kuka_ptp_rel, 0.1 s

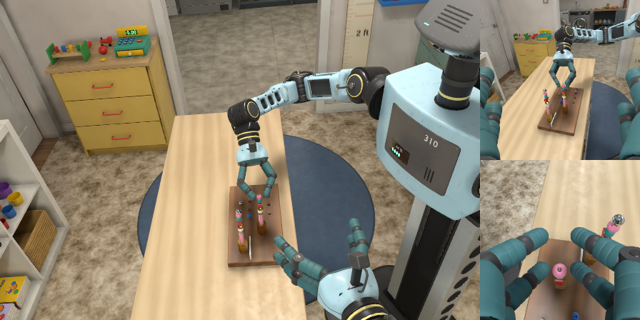R joints 16 64 -12 119 104 -68 46, 439 -179 195, 20 74 -64, 96 -26 -1, 19, tips 19 -18 131, 19 17 131, -19 18 131, -19 -18 131. L joints 51 36 -12 85 -52 93 -145, 483 155 407, -14 -99 -10, -99 15 -8, 112, tips 19 66 131, 19 -66 131, -19 -66 131, -19 66 131. Torso joints 705. Base. Camera 720 483 943, -26 -71 -66, -91 41 -9

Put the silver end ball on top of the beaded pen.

R: PTP_REL {A1 0.84, A2 0.60, A3 0.84, A4 0.17, A5 1.10, A6 -0.93, A7 0.72}
R: GRIP(19.0)
